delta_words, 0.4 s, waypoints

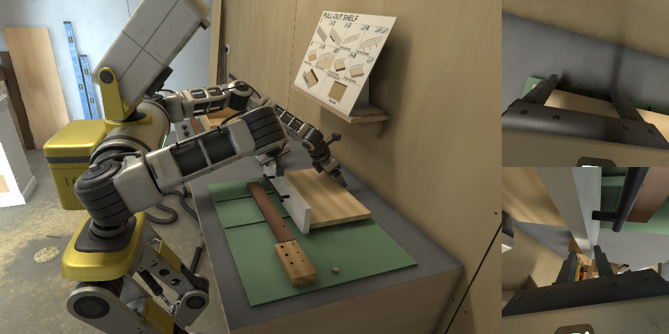R 85 505 981, 6 71 70, -88 37 -30, 32. L 325 578 1000, 54 81 21, 33 2 -94, 100. Base. Camera 1431, 1 48 88, 100 -2 0

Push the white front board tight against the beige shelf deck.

R down 1 away 1 tipaway 0 open 15 L down 1 away 1 tipaway 0 open 1 B500500500
